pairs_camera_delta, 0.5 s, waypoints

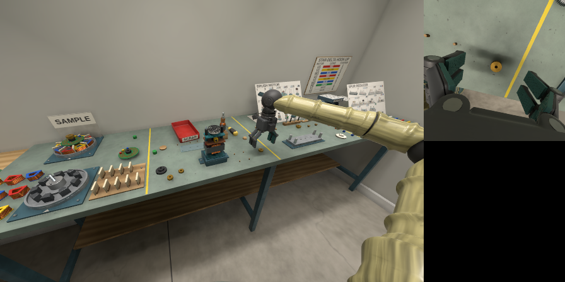R 266 10 753, 0 84 55, 95 -18 27, 104. Base. Head -15 33. Camera 478, 0 -84 -54

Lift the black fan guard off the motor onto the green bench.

position x=-93 y=-97 z=-88 rotation rx=-0.1 ry=+0.0 rz=-0.1 | base forward=+0 left=+0 turn_left=+0.0 | head pan=-0.1 tilt=+0.0
